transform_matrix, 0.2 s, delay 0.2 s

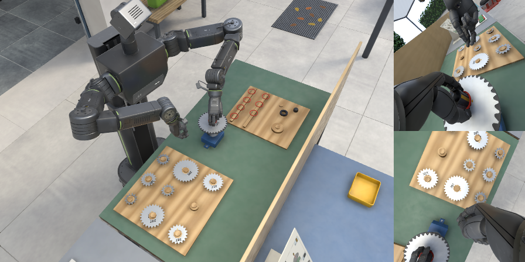R 425 -43 198, 14 81 -57, -10 -57 -82, 0, tips 20 61 89, 18 69 105, 2 66 107, -8 27 57, -17 28 51. L 438 96 143, 3 -2 -100, -63 78 -3, 37, tips 13 -15 104, 20 -64 105, 5 -64 105, -8 -34 51, -18 -34 46. Base. Camera 1067 -626 1259, -45 44 -78, 74 67 -4
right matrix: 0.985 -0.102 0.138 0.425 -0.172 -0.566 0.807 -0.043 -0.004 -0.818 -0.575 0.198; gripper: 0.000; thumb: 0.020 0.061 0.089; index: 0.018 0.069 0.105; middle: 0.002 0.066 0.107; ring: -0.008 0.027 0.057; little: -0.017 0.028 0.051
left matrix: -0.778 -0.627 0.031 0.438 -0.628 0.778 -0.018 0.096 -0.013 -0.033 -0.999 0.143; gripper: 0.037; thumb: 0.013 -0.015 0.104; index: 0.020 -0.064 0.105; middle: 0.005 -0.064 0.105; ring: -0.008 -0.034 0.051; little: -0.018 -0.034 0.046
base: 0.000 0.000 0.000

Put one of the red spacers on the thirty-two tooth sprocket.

right matrix: 0.975 -0.139 0.174 0.435 -0.222 -0.597 0.771 -0.083 -0.003 -0.790 -0.613 0.162; thumb: 0.020 0.061 0.088; index: 0.018 0.068 0.105; little: -0.016 0.028 0.052
left matrix: -0.778 -0.627 0.031 0.438 -0.628 0.778 -0.018 0.097 -0.013 -0.033 -0.999 0.144; gripper: 0.041; thumb: 0.013 -0.012 0.104; index: 0.020 -0.066 0.105; middle: 0.005 -0.067 0.105; ring: -0.008 -0.035 0.051
